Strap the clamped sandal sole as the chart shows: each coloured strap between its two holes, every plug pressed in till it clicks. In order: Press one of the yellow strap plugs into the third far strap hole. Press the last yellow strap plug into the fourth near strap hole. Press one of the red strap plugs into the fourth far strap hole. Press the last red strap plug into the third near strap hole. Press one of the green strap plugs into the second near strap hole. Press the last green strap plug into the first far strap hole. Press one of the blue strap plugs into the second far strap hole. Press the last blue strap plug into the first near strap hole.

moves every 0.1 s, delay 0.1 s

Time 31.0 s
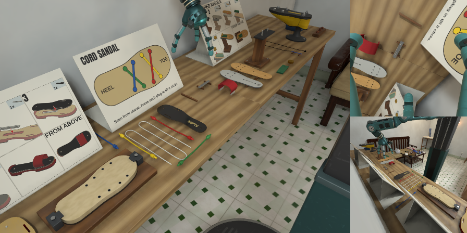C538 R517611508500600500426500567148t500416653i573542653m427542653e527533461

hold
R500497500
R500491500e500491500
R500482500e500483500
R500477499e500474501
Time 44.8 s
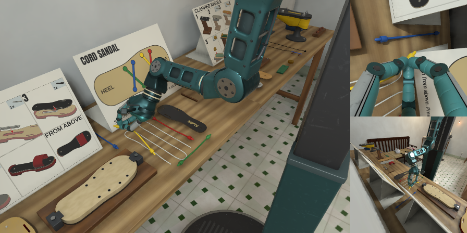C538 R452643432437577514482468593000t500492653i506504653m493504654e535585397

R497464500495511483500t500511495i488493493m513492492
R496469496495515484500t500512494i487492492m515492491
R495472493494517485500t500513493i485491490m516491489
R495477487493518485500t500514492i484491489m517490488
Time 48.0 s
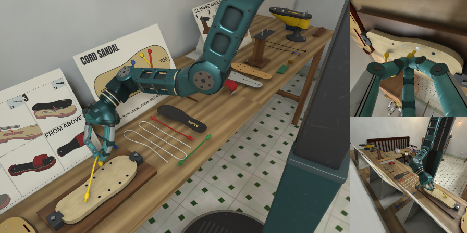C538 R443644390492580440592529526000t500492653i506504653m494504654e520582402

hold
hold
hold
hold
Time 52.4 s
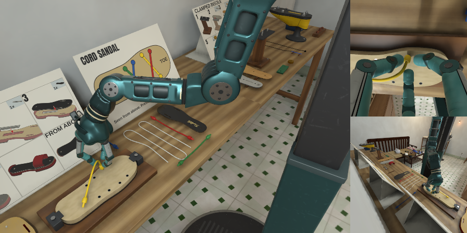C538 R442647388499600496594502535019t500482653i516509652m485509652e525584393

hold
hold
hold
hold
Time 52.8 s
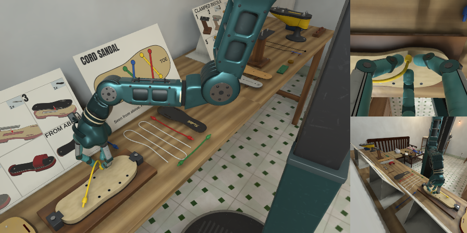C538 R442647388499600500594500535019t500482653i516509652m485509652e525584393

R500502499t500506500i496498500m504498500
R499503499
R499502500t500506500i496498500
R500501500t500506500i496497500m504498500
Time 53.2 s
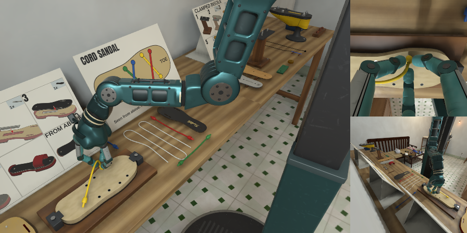C538 R442648388499600500594500535012t500487653i513507653m487507652e524584392

Rt500506500i496497500m504498500
Rt500506500i496497500m504498500
Rt500506500i495497500m504498500
Rt500507499i495497500m505497500
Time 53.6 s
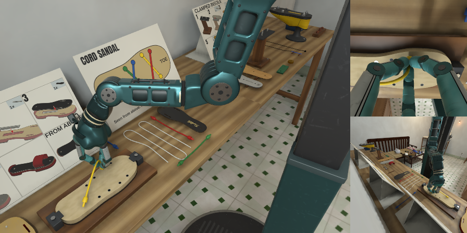C538 R442648388499600500594501535003t500492654i509505653m490506653e524584392

R502501501t500502498i494497499m506497499
R503502501i493496499m505497499
R502505501t500506497i496497497m505497497
R501507500t500510496i491495494m510494494
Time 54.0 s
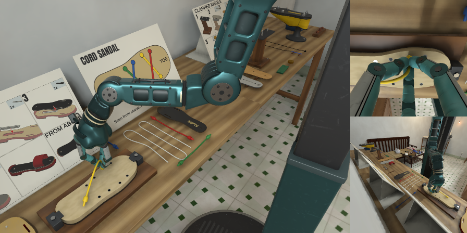C538 R442648388499600500594501535001t500493653i507504655m490506655e525584393

R501510500500500499500t500511496i490494493m511494493
R502512500m511494494
R502513500
R502513500
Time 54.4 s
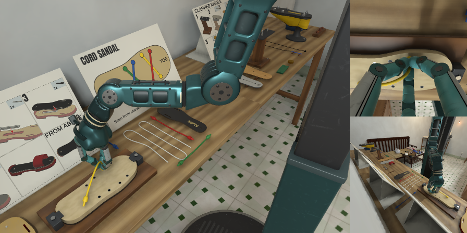C538 R442650388499600500594501535000t500494654i507504654m490506654e524584393

hold
R504511500
hold
hold
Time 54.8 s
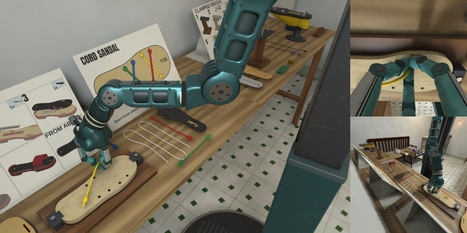C538 R442650388498600500594501535000t500494653i507504653m490506654e524584393

hold
hold
hold
R504503500
R504497500
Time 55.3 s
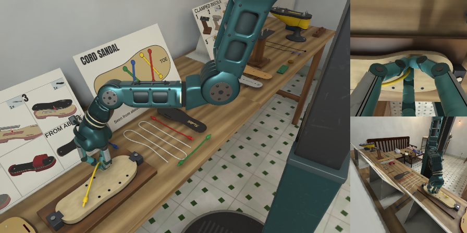C538 R442650388499600500594501535000t500494654i507504653m490506654e524584393

R503497500
Rm511493494
R503499500t500504497i494497496m507496495
Rt500495498i502501498m500500497
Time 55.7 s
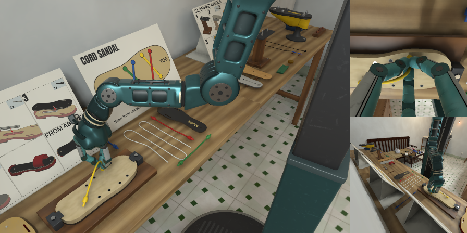C538 R442648388500600500594500535000t500494654i507504654m490506654e525584393

Rt500488499i508505499m495503499
Rt500488499i509505499m494504499
hold
Rt500497500i503502500
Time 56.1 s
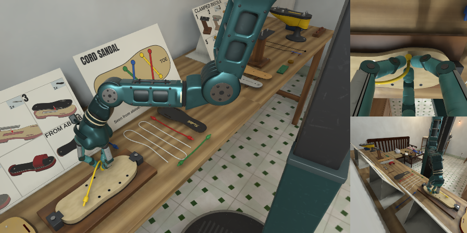C538 R443648388500600500594500535014t500484652i513507652m487508652e525584393

hold
hold
hold
hold
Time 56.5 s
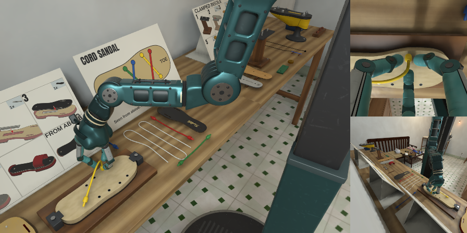C538 R443648388500600500594500535021t500481652i516509652m484509652e525584393

hold
R500499500
R500498500
R500495500
R500488500
R500480499499499500500
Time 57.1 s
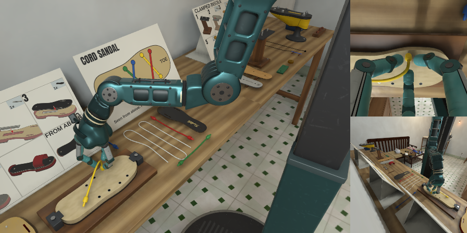C538 R443646388500600500594500535021t500481652i516509652m484509652e525584393

R499478494496491501500
R497480488493483502500
R496486483491479503500
R496493481490477504500
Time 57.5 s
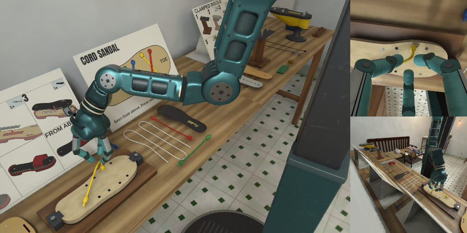C538 R442638385498600495588504547021t500481652i516509652m484509652e524584393

R497498481490476505500
R496499482490476506500
R496500482490476507500
R496501482490476508500
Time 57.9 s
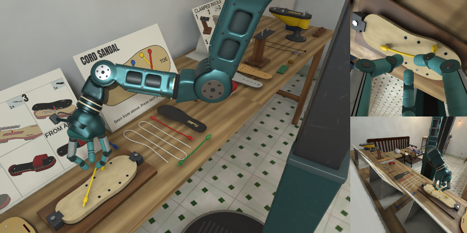C538 R440636375495597477562521576021t500481652i516509652m484509652e519582395

R496503481491477509500
R496505481491478509500
R497510483492481508500
R498513487494485507500
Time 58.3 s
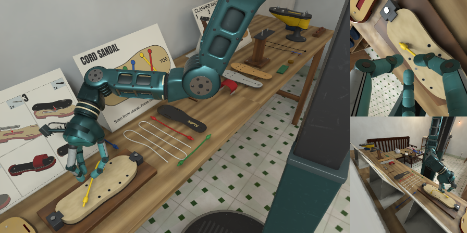C538 R438638366493592462529538588021t500481652i516509652m484509652e511580396

R499514493496491505500
R499513498498496503500
R500509500
hold
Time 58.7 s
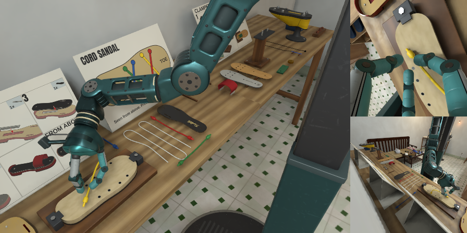C538 R438643363492590457516544588021t500481652i516509652m484509652e508579396

hold
hold
R500506498501502499500
R499512497501504498500
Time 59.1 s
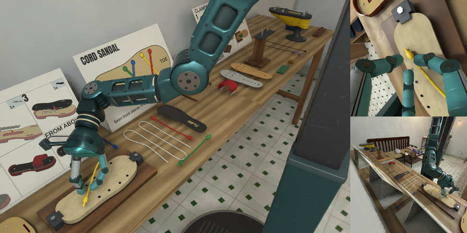C538 R438645363492590457517543588021t500481652i516509652m484509652e507578396

R499514496
R499512497
R500507498
hold
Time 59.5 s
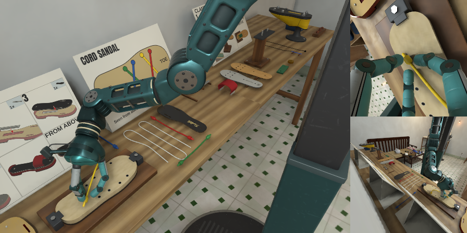C538 R438650362492590458520543588021t500481652i516509652m484509652e505578396

hold
Rt500503500i498499500m502499500
Rt500505500i497498500m504498500
Ri496498500
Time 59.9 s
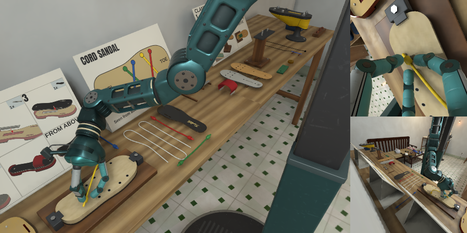C538 R438650362492590458520543588017t500484652i515508652m485509652e505578396

Rt500505500i496498500m504498500
Rt500505500i496498500m504497500
Rt500505500i496498500m504498500
Rt500505500i496498500m505497500
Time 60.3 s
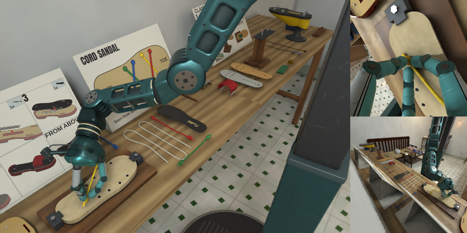C538 R438650362492590458520543588007t500489652i511506652m489506653e505578396

Rt500505500i496498500m505497500
Rt500500499i495497500m506497500
R499501500t500499499i494497499m507496499
Ri493496498m508496498
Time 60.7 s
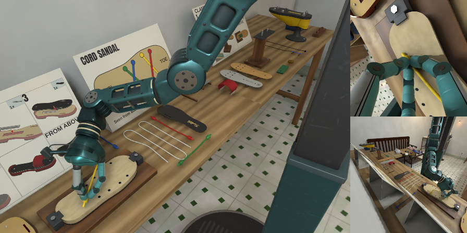C538 R438650362492590458520543588003t500492653i509505654m491505655e505578396

Ri492496498m504498497
Ri492495498m504498497
Rt500502499i492495495m509495495
Rt500505498i489494493m513492493
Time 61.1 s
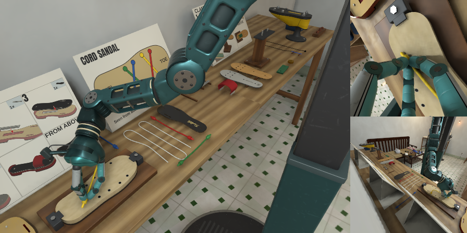C538 R437650362492590458520543588002t500491652i508504655m491505655e505577396

hold
Ri490494494
R501499501m512493494
R505496504503497500500
